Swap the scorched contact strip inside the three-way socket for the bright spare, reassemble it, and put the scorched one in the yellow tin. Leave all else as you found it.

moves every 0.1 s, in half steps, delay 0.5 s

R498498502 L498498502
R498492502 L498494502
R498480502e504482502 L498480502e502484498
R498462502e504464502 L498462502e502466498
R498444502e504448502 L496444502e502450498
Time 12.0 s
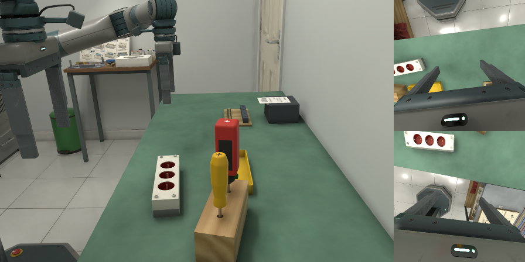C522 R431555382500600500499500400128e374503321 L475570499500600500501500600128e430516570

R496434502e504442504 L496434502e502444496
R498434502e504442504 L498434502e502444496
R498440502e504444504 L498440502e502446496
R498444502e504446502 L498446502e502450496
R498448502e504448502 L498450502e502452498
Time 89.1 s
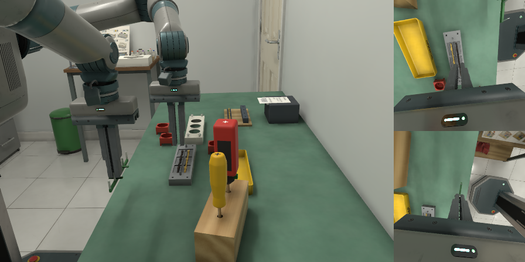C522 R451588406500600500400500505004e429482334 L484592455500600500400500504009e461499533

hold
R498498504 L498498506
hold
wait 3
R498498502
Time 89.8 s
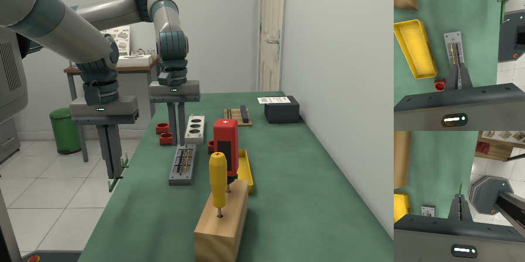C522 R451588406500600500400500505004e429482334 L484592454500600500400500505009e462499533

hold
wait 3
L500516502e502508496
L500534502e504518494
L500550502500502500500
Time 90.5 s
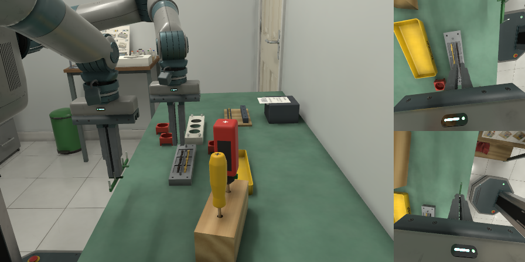C522 R451588407500600500400500505004e429482334 L484592455500600500400500504009e461499533

L498552500
L498546500
L498534502
L498518502
hold
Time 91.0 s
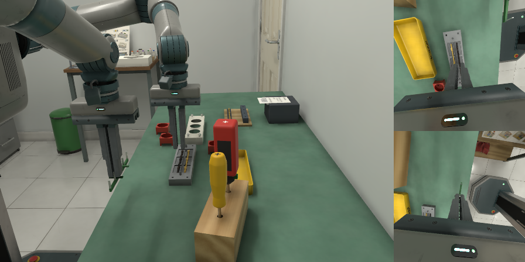C522 R451588407500600500400500505004e429482334 L484596455500600500400500505009e462500533

hold
hold
L498498502500500500491
hold
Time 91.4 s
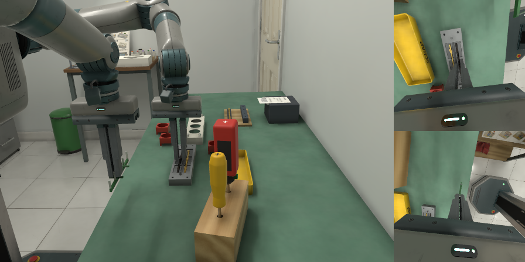C522 R451588407500600500400500505004e429482334 L484604455500600500400500505009e463505532

hold
hold
L498492502
L498480500
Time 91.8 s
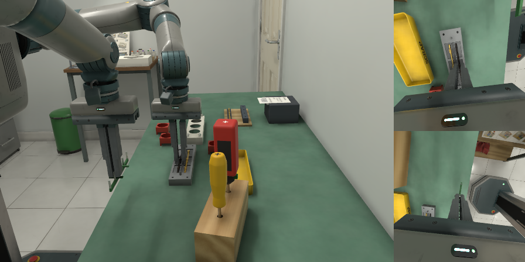C522 R451588407500600500400500505004e429482334 L484604455500600500400500505004e463506532

L500462502
L502446504
L519442517
L546448538e493478524
L570460555e493490532
L587468568e493496534
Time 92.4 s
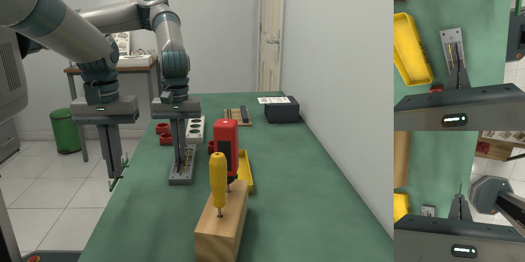C522 R451588407500600500400500505004e429482334 L484603455500600500400500505004e463506532

L593478574500498498500
L595486576
L595496576
L595506574
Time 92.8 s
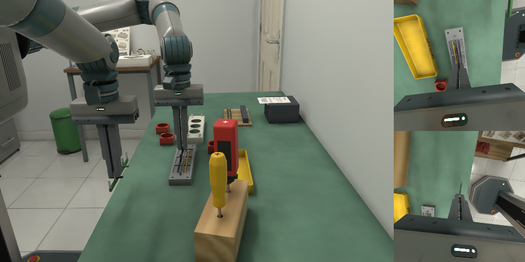C522 R451588407500600500400500505004e429482334 L487594457500600500400500505004e462501535

L593514572
L587518568
L575518561e507530486
L558516548e507524482
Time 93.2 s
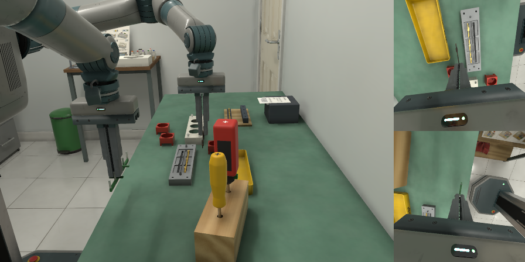C522 R451588407500600500400500505004e429482334 L503590470500600500400500505004e460501541

L539510532
hold
hold
hold
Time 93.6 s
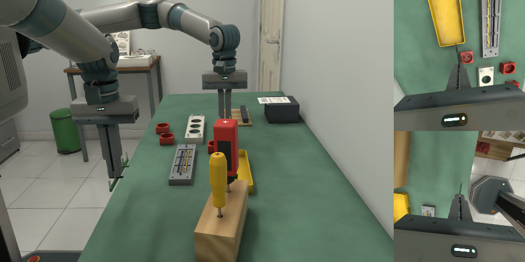C522 R451588407500600500400500505004e429482334 L519592482500600500400500505004e461507542

hold
hold
hold
L498498500
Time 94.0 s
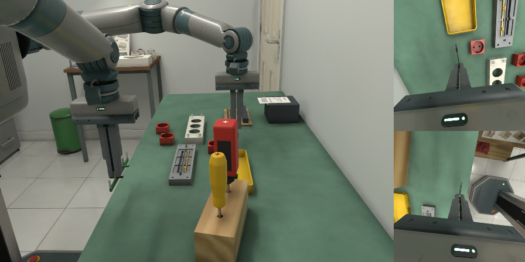C522 R451588407500600500400500505004e429482334 L528595489500600500400500505004e462509541

L498498498
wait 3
L498516502
L498534502
L496548502
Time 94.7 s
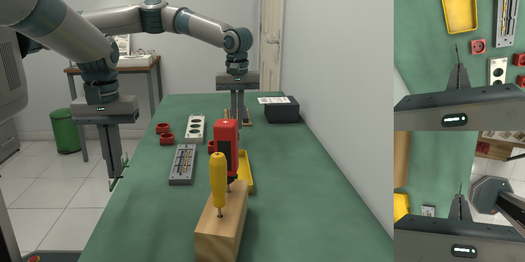C522 R451588407500600500400500505004e429482334 L528595489500600500400500505004e462509541

L498548500
L498540500
L498528500
L496516500
L496506502500500500518
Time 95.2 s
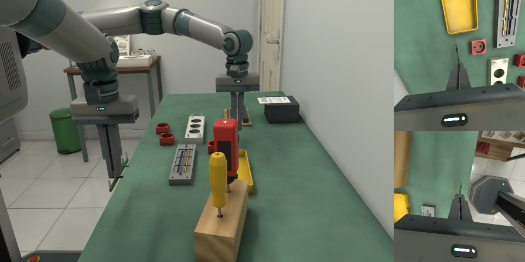C522 R451588407500600500400500505004e429482334 L528598489500600500400500505004e462512540

hold
L498498502
hold
L498494500
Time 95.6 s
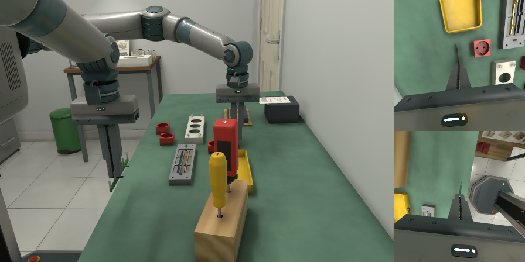C522 R451588407500600500400500505004e429482334 L528605488500600500400500505004e462516540

L498476500
L498452504e500476498
L497430518e496460510
L496424540
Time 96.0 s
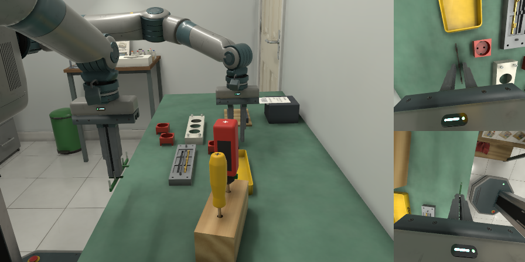C522 R451588407500600500400500505004e429482334 L528606489500600500400500505022e462516540

L497442574
L497468606
L497488624e475496579
L498496630e473498577
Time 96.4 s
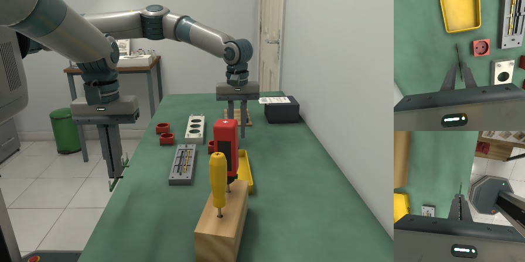C522 R451588407500600500400500505004e429482334 L528601489500600500400500505022e462515540

L498498632
L496498632
L496498632
L496498630
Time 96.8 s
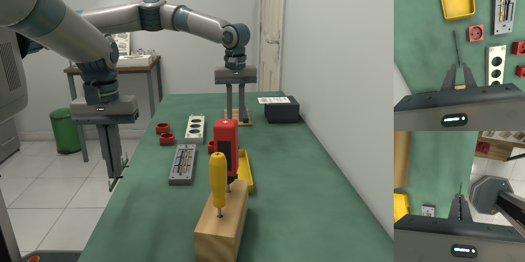C522 R451588407500600500400500505004e429482334 L528592502501600500400501505022e459508549

L497498622500502500500e474510551
L497498614e480508541
L498498592e483504529
L497498568
